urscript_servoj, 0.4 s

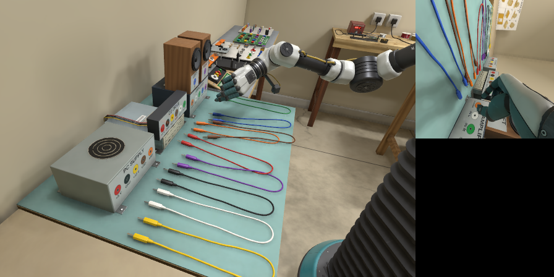R joints 21 38 85 74 -48 -103, 619 -415 75, 80 -22 -56, 31 95 7, 8, tips 15 30 125, 15 63 126, 7 43 74, -10 40 66, -21 39 59. Torso joints 338. Base. Camera 776 351 464, -13 -80 -59, -99 12 6
servoj([0.3722, 0.6675, 1.4830, 1.2843, -0.8398, -1.8061])
rq_move(233)
set_thumb([0.015, 0.030, 0.125])
set_index([0.015, 0.063, 0.126])
set_middle([0.007, 0.043, 0.074])
set_ring([-0.010, 0.040, 0.066])
set_little([-0.021, 0.039, 0.059])
set_torso([0.338])
set_base([0.000, 0.000, 0.0000])

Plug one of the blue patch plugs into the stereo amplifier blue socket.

servoj([0.3699, 0.6465, 1.4220, 1.3331, -0.8187, -1.9013])
set_middle([0.007, 0.043, 0.075])
set_ring([-0.010, 0.041, 0.066])
